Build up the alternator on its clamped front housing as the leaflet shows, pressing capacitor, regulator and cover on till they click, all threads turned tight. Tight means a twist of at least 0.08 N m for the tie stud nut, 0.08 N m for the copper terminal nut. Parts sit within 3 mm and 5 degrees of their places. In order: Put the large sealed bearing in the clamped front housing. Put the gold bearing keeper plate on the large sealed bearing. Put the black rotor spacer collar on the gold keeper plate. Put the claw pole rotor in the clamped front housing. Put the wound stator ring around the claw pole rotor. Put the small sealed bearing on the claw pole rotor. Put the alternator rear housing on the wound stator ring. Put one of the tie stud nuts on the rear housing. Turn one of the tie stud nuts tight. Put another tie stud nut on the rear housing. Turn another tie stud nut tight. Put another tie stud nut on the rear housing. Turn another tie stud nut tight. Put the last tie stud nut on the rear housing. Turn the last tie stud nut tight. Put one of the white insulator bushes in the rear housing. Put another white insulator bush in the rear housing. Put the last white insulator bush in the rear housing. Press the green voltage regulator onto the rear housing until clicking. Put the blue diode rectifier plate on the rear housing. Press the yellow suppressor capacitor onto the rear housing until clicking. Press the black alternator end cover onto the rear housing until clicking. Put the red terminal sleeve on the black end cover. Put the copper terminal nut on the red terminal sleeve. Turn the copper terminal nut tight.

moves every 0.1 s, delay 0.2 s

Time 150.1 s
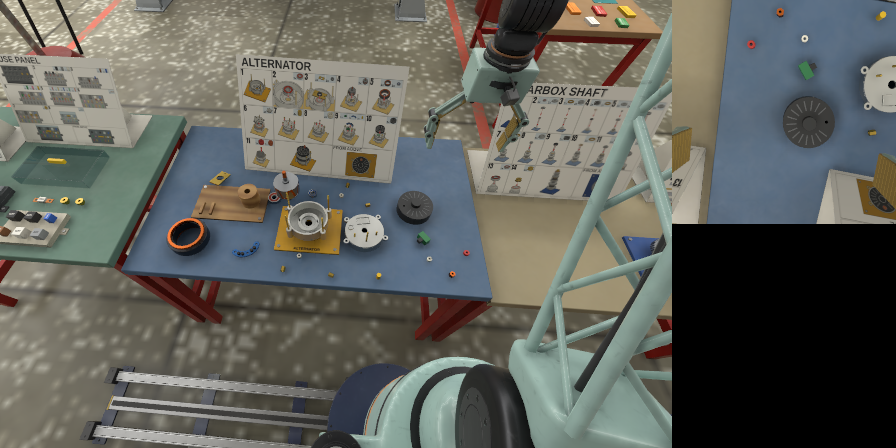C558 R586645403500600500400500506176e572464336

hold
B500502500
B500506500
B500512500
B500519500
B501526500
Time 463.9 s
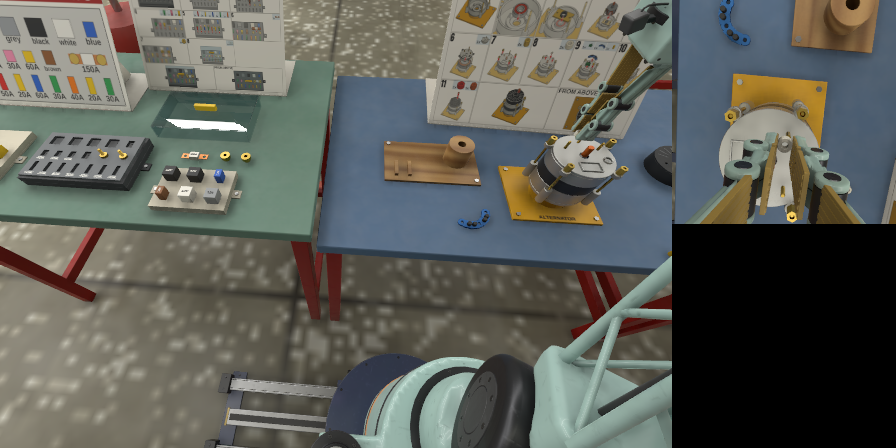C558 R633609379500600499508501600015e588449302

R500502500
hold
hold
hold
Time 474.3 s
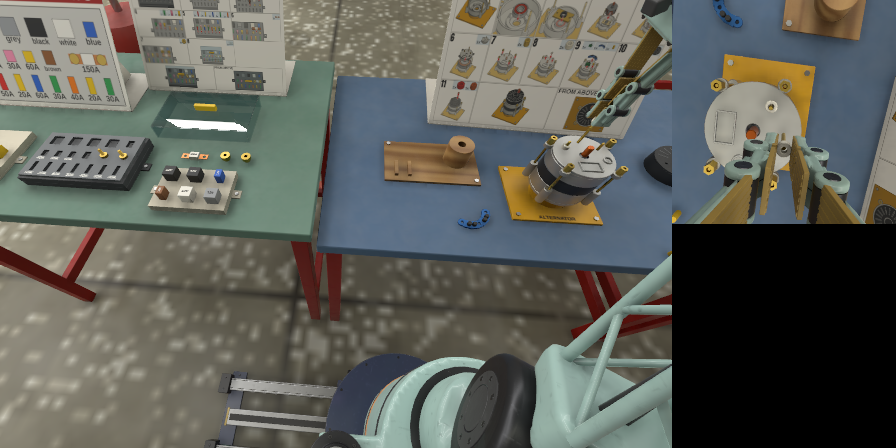C558 R641604385500600500508500600014e590450303

R500506500
R500506500
R500506500
R500506500
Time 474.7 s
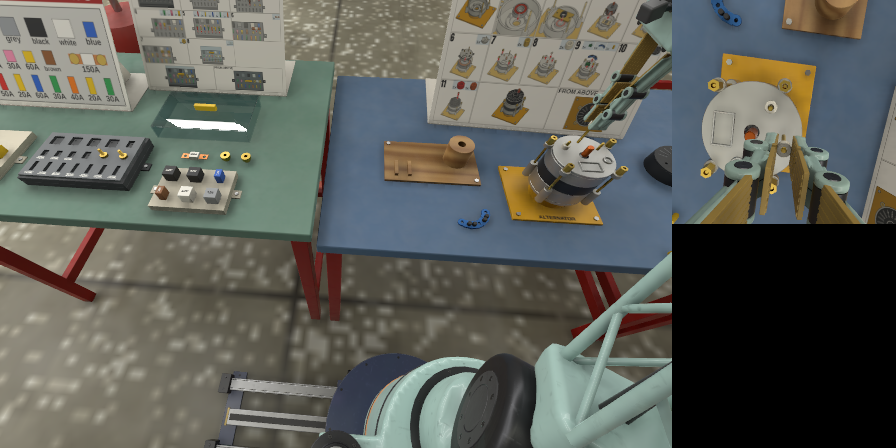C558 R641606385500600500508500600014e591451304

R500505500
R500506500
R500506500
R500506500
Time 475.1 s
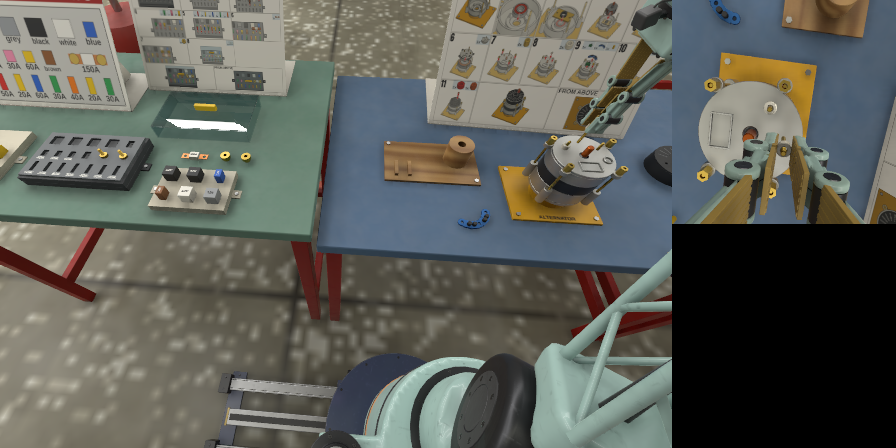C558 R641609385500600500508500600014e592451305

R500505500
R500505500
R500505500
R500505500
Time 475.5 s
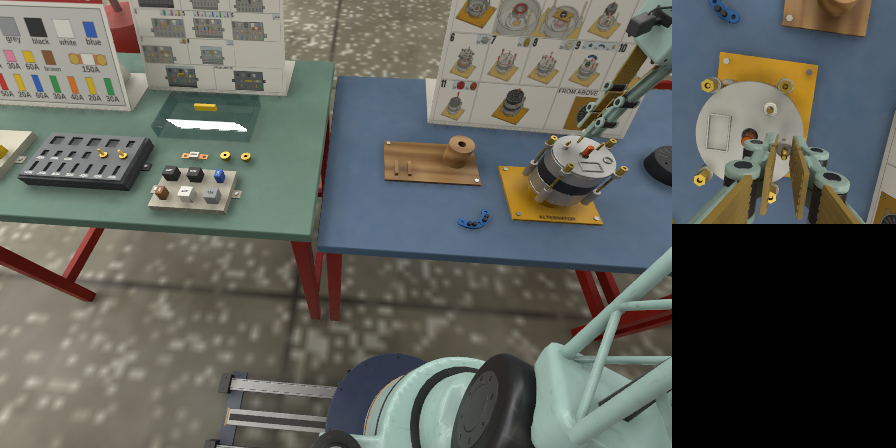C558 R641611385500600500508500600014e593452307

R500506500
R500506500
R500506500
R500505500
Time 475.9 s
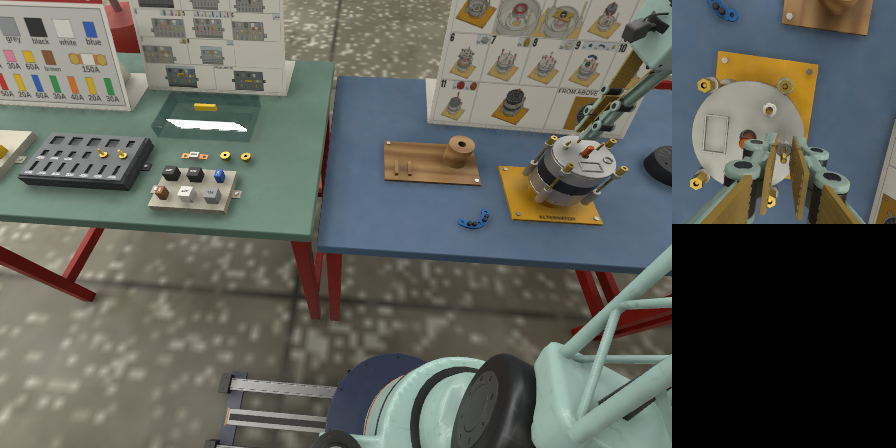C558 R641614385500600500508500600014e593453308

R500506500
R500506500
R500506500
R500505500
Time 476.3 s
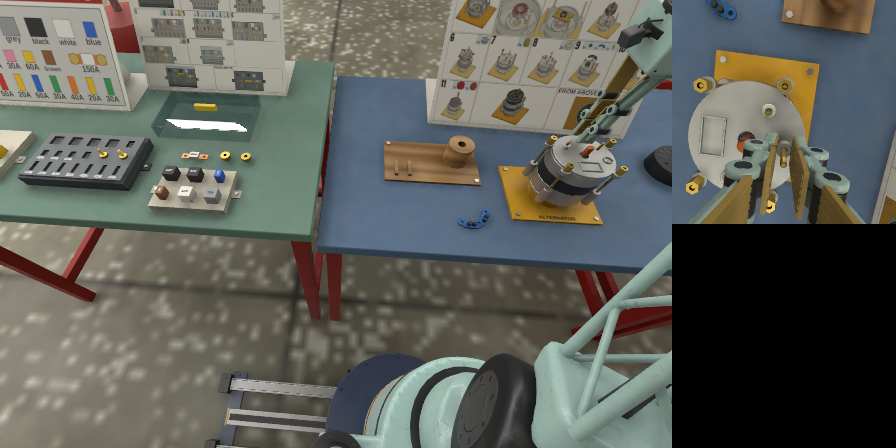C558 R641616385500600500508500600014e594454309

R500504500
hold
R500501500
hold
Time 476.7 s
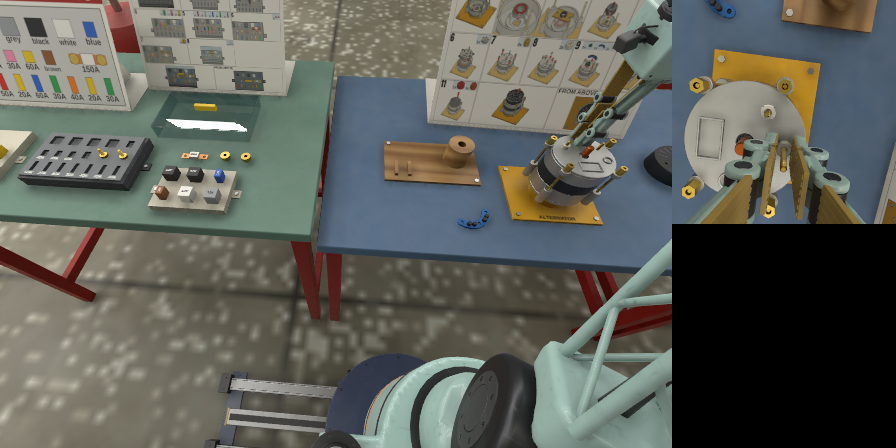C558 R641618385500600500508500600014e595454310

hold
R500501500500500501510
R500501500500500501507
R500501500500500500500
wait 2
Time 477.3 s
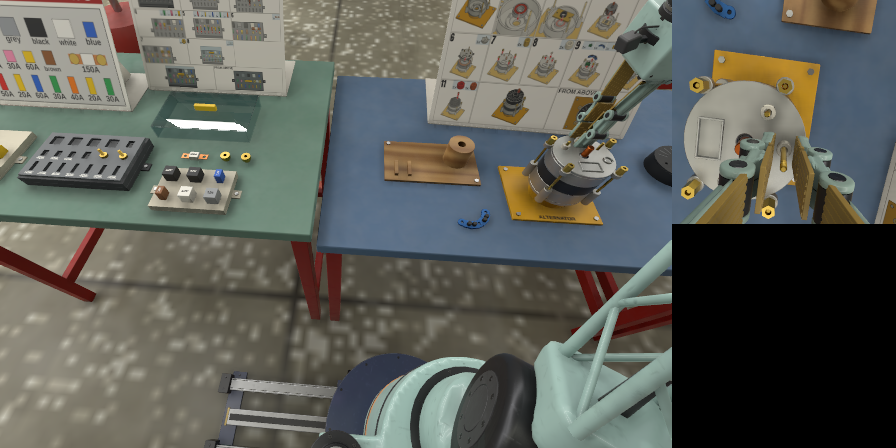C558 R641618385500600500508500600024e595454310

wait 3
R500494500
R500486500
R500475499
R500468500
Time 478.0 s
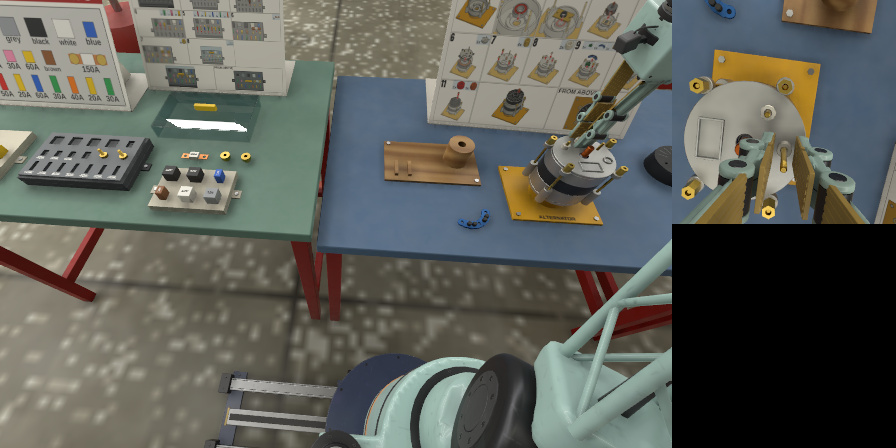C558 R641616385500600500508500600022e594453308

R500467500
R502471499500500500507
R510481496
R521489492
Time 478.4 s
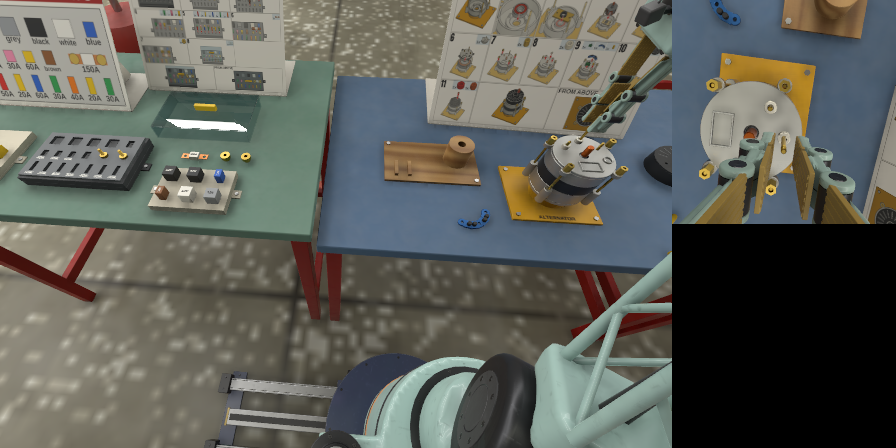C558 R641603385500600501508499600022e590449302

R535500487
R545509482
R552516480
R556520479
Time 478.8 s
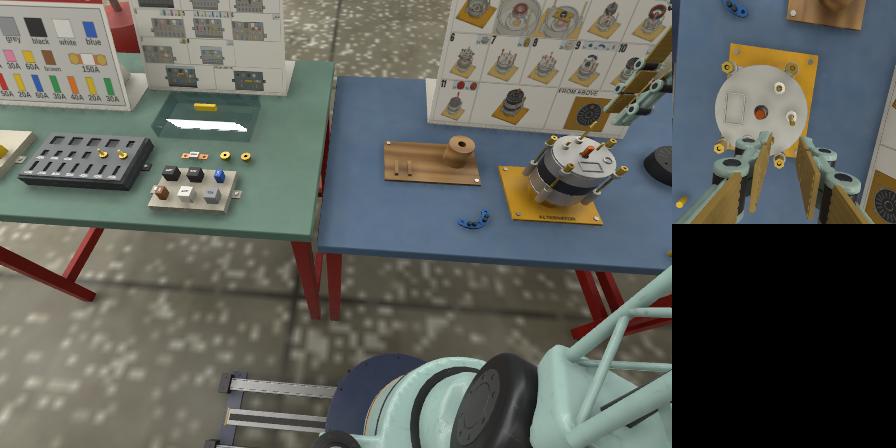C558 R651600380500600500507500600029e596450300

R557523478499499499500
R556524477
R556526478
R555527478
